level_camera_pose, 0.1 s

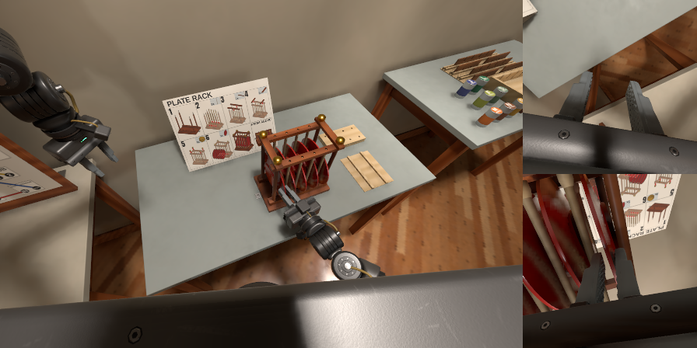R 78 626 352, -52 7 85, -85 -1 -52, 14. L -412 448 330, 0 100 0, -38 0 -92, 40. Base. Head -4 56. Camera 1540, 0 83 56, 100 0 0
R520657338448507585415499448014 L397612333500600500462500408040 B500500500 E500500

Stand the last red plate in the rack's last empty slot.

R520657337448508585415498448014 E501500
